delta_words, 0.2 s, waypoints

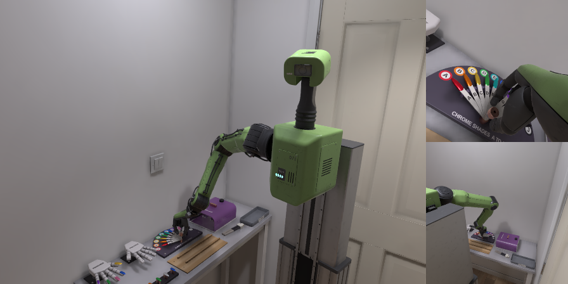R -132 839 1378, 0 100 0, -80 0 60, 10, tips 9 29 125, 22 63 125, 7 45 71, -10 41 64. Base. Camera 902, 1 26 96, 100 -3 0

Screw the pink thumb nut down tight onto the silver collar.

R right 0 close 10t494508499i506493499m500500500r500500500 B500500500
